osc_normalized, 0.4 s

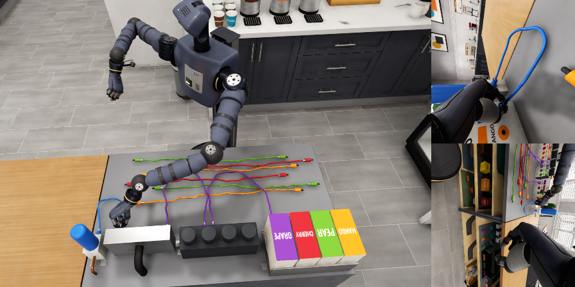R 400 -359 1041, 53 -41 -74, 25 91 -33, 6, tips 15 31 124, 16 62 125, 7 43 74, -10 40 66, -21 39 60. L 781 221 914, 39 47 -79, -77 63 -1, 0, tips 14 -47 122, 17 -60 126, 7 -45 63, -10 -43 56, -22 -42 51. Base. Camera 829 822 2052, -44 -43 -79, -68 73 -2

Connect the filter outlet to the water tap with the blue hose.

[0.000, 0.000, 0.000, 0.000, 0.000, 0.000, 0.87, 0.000, 0.000, 0.000, 0.000, 0.000, 0.000, 0.000, 0.000, 0.000, 0.000, 0.000, 0.000, 0.000, 0.000, 0.000, -0.008, -0.007, 0.001, 0.000, 0.000, 0.000, 1.00, 0.000, 0.000, 0.000, 0.000, 0.000, 0.000, 0.000, 0.000, 0.000, 0.000, 0.000, 0.000, 0.000, 0.000, 0.000, 0.000, 0.000, 0.000]
